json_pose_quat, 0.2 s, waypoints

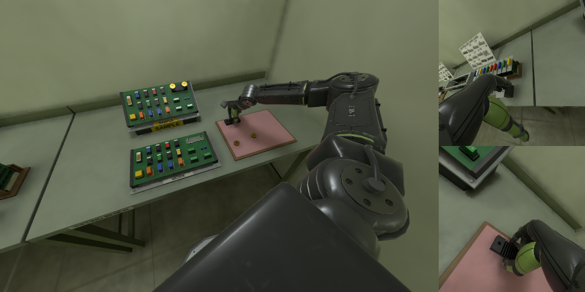R 522 -458 16, -2 1 -100, 96 -28 -2, 20, tips 15 22 124, 15 72 125, 6 44 74, -10 40 67, -22 39 59. L 437 379 263, -1 0 -100, -98 -20 1, 96, tips 15 12 123, 21 -106 124, 4 -106 125, -13 -107 122, -28 -104 102. Base. Head -36 51. Camera 83 -46 527, 51 -38 -77, -59 -80 0
{"right": {"position": [0.522, -0.458, 0.016], "rotation": [0.008, -0.800, -0.601, 0.004], "gripper": 0.020, "thumb": [0.015, 0.022, 0.124], "index": [0.015, 0.072, 0.125], "middle": [0.006, 0.044, 0.074], "ring": [-0.010, 0.040, 0.067], "little": [-0.022, 0.039, 0.059]}, "left": {"position": [0.437, 0.379, 0.263], "rotation": [0.004, 0.774, -0.633, -0.001], "gripper": 0.096, "thumb": [0.015, 0.012, 0.123], "index": [0.021, -0.106, 0.124], "middle": [0.004, -0.106, 0.125], "ring": [-0.013, -0.107, 0.122], "little": [-0.028, -0.104, 0.102]}, "base": [0.000, 0.000, 0.000], "head": [-0.637, 0.884]}

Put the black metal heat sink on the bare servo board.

{"right": {"position": [0.522, -0.458, 0.015], "gripper": 0.002, "thumb": [0.015, 0.028, 0.123], "index": [0.015, 0.065, 0.124], "ring": [-0.010, 0.040, 0.066], "little": [-0.021, 0.039, 0.059]}}
